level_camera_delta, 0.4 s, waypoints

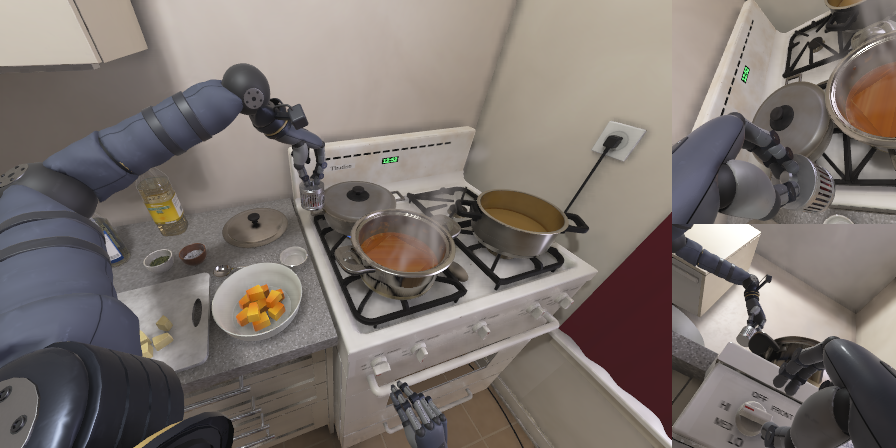R 136 652 220, -47 -1 88, 2 -100 0, 35, tips 15 22 125, 23 72 125, 6 72 125, -10 40 66, -21 39 60. L -59 279 520, 0 100 0, -69 0 -73, 6, tips 15 -40 124, 24 -59 125, 6 -63 125, -10 -43 56, -22 -42 51. Base. Head 32 38. Camera 1474, 0 61 79, 100 0 0

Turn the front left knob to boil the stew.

R500500500500500500499t500499500i500500500m500500500r500500500l500500500 L500500500500500500494t503480492i498509497m500510495r500500500l501500500 B500500500
